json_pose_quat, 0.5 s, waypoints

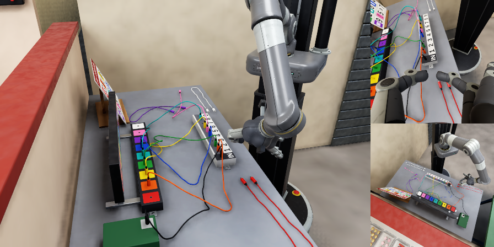R 503 60 969, -49 -53 -69, -54 81 -24, 16, tips 0 -21 158, 30 125 157, 0 19 160, -30 125 157. Base. Camera 1370 367 1535, -74 -47 -48, -53 85 -1
{"arm": {"position": [0.503, 0.060, 0.969], "rotation": [0.326, 0.224, -0.893, 0.215], "gripper": 0.016, "thumb": [0.000, -0.021, 0.158], "index": [0.030, 0.125, 0.157], "middle": [0.000, 0.019, 0.160], "ring": [-0.030, 0.125, 0.157]}, "base": [0.000, 0.000, 0.000]}

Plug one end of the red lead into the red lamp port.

{"arm": {"position": [0.536, 0.102, 0.860], "rotation": [0.371, 0.428, -0.816, 0.114], "index": [0.030, 0.124, 0.157], "ring": [-0.030, 0.124, 0.157]}}
